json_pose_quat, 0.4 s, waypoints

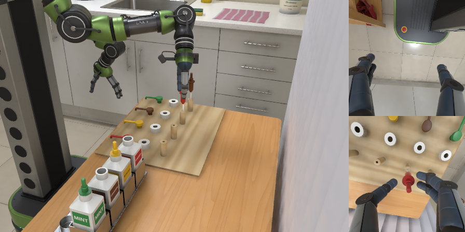R 585 -40 900, 0 0 -100, -34 94 0, 40, tips 0 -29 145, 12 28 146, -12 28 146. L 122 222 696, 0 0 -100, -100 0 0, 126, tips 0 75 145, 12 -74 147, -12 -74 147. Base. Camera 871 -1015 1394, -27 82 -50, 95 31 1
{"right": {"position": [0.585, -0.040, 0.900], "rotation": [0.001, 0.175, -0.985, -0.001], "gripper": 0.040, "thumb": [0.000, -0.029, 0.145], "index": [0.012, 0.028, 0.146], "middle": [-0.012, 0.028, 0.146]}, "left": {"position": [0.122, 0.222, 0.696], "rotation": [0.001, 0.707, -0.707, -0.001], "gripper": 0.126, "thumb": [0.000, 0.075, 0.145], "index": [0.012, -0.074, 0.147], "middle": [-0.012, -0.074, 0.147]}, "base": [0.000, 0.000, 0.000]}

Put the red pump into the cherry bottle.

{"right": {"position": [0.585, -0.041, 0.898], "gripper": 0.017, "thumb": [0.000, -0.018, 0.145], "index": [0.012, 0.015, 0.146], "middle": [-0.012, 0.016, 0.146]}, "left": {"rotation": [0.000, 0.707, -0.707, -0.001]}}
